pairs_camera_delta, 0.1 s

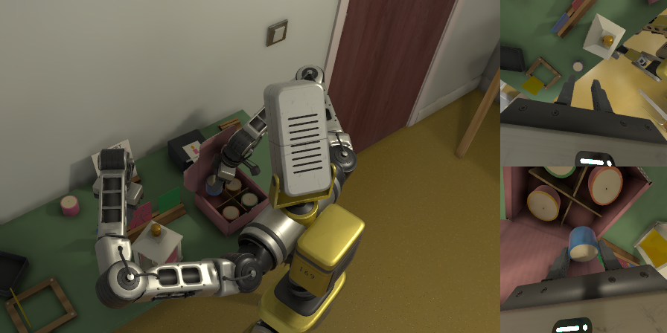R -110 48 1868, -41 57 71, -8 76 -65, 53. L -328 123 1513, -7 64 76, 95 27 -14, 31. Base. Camera 1592, 7 -64 -76

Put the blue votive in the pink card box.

R: position x=+1 y=+6 z=+4 rotation rx=+0.0 ry=-0.3 rz=-0.4 grip=-5 | L: position x=+0 y=+0 z=+0 rotation rx=+0.0 ry=+0.0 rz=+0.1 | base forward=+0 left=+0 turn_left=+0.0
